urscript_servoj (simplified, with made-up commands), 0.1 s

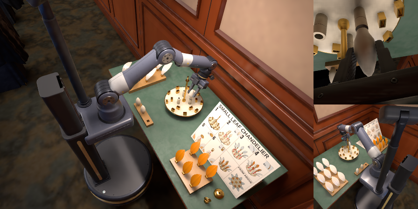R joints 8 66 46 -8 96 -15, 572 -98 133, -47 -7 -88, 15 -99 0, 34. Torso joints 559. Base. Camera -55 -752 1096, 31 55 -78, 88 -48 1
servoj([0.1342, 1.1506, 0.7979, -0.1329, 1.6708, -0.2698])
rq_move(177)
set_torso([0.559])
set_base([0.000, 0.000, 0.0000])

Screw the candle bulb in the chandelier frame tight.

servoj([0.1994, 1.1609, 0.7777, 0.0176, 1.6951, 0.0306])
rq_move(207)
set_base([0.000, 0.000, 0.0002])
